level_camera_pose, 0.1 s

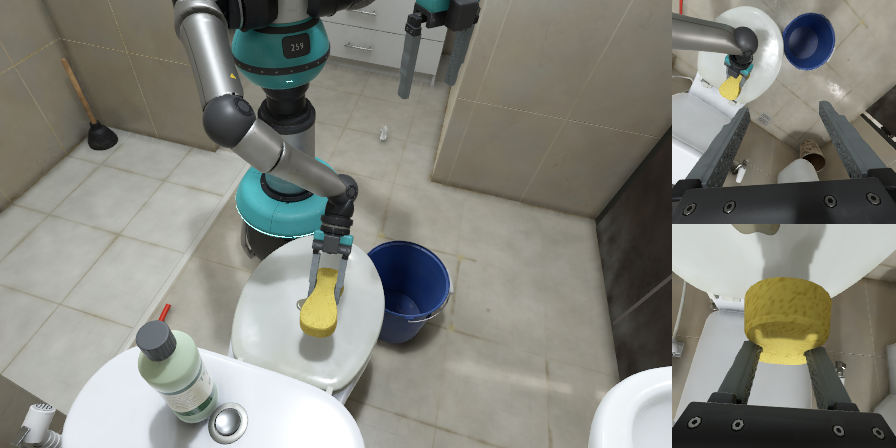R 7 762 445, -14 69 -71, 98 0 -19, 44. L 159 335 580, 0 100 0, 88 0 47, 80. Camera 1314, 3 76 65, 100 -4 0
R502690361486569429598500481044 L540584395500600500588500547080

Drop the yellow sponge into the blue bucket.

R508701362491570429599499487039
